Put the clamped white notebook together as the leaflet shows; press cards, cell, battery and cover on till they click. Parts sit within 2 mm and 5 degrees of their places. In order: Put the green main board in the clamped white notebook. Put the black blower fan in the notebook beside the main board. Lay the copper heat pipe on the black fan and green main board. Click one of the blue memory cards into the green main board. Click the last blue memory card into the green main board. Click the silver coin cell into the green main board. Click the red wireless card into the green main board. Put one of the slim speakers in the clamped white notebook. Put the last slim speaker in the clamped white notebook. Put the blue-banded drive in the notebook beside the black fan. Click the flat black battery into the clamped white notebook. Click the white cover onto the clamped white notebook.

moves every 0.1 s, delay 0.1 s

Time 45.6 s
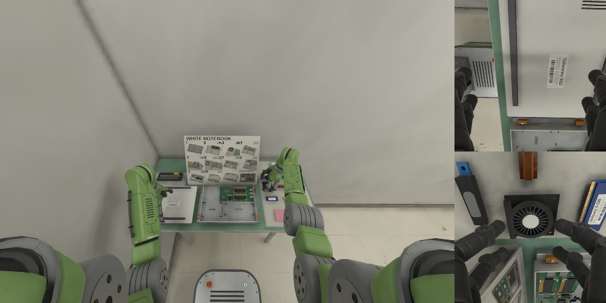C548 R558694361474597500500500400055t519464647i518536646m482535647r482465647e560623285 L426674320500600500501500600126t518574647i518426647m482426647r482574647e449630248

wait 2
Rt500503500i500497500m500497500r500503500
Rt500508500i500492500m500492500r500508500
Rt500512500i500488500m500488500r500512500
Rt500511500i500488500m500489500r500511500
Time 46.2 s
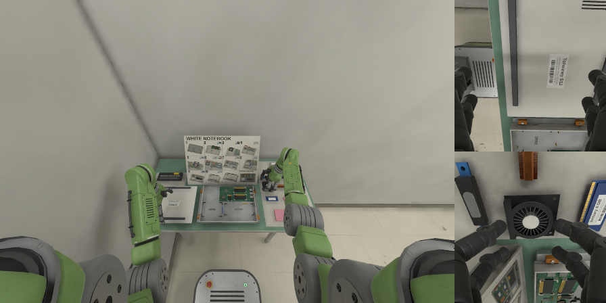C548 R558694361474597500500500400046t519469647i518531646m482531647r482469647e560623285 L426674320500600500501500600126t518574647i518426647m482426647r482574647e449630249

Rt500507499i500491499m500491498r500509498
Rt500505498i500489497m500491497r500509497
R500500499t500506497i500488496m500492497r500508497
R500494499t500508497i500487496m500494498r500506498
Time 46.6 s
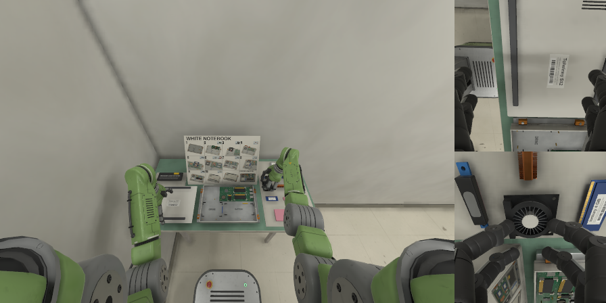C548 R558694361474597500500500400037t519475647i518528647m482519645r482481645e560623286 L426674321500600500501500600126t518574647i518426647m482426647r482574647e449630249

R499488499i500486496m500495498r500505498
R495480495t500510497i500485496m500496499r500504499
R488478489
R475484481t500511497i500484495m500497499r500503499
